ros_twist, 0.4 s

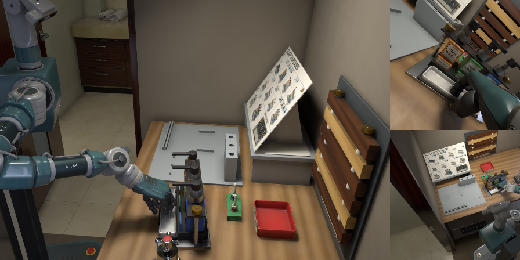R 430 -374 31, 10 -2 -99, 99 -12 10, 15, tips 15 32 124, 24 62 125, 6 62 125, -10 41 60, -21 39 56. Base. Camera 358 -1204 750, 18 86 -47, 98 -19 2

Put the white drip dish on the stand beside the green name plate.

twist: {linear: {x: -0.007, y: 0.003, z: 0.025}, angular: {x: 0.01, y: 0.05, z: 0.00}}
gripper: {position: 0.015}
thumb: {thumb_x: 0.000, thumb_y: 0.000, thumb_z: 0.000}
index: {index_x: 0.000, index_y: 0.000, index_z: 0.000}
middle: {middle_x: 0.000, middle_y: 0.000, middle_z: 0.000}
ring: {ring_x: 0.000, ring_y: -0.005, ring_z: 0.007}
little: {little_x: -0.001, little_y: 0.000, little_z: 0.003}
cmd_vel: {linear: {x: 0.000, y: 0.000}, angular: {z: 0.000}}
